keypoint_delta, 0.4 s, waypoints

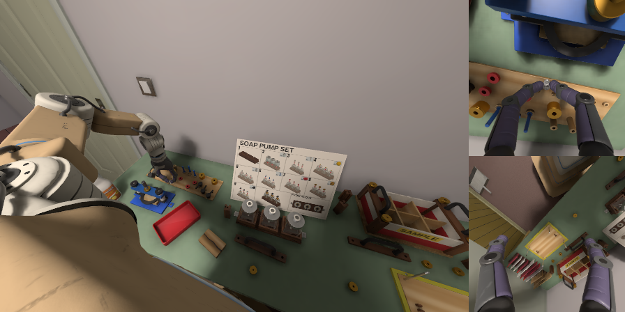R 408 266 -70, 0 100 0, -38 0 92, 126, tips 0 -74 146, 0 74 147. L -313 593 478, 0 100 0, -99 0 12, 7, tips 0 12 146, 0 -12 147. Base. Head 38 42. Camera 622, 0 67 74, 100 0 0

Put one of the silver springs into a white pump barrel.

R500500500t500500500i500500500 L502491499508500499493500500t500491496i500514494 B500500500
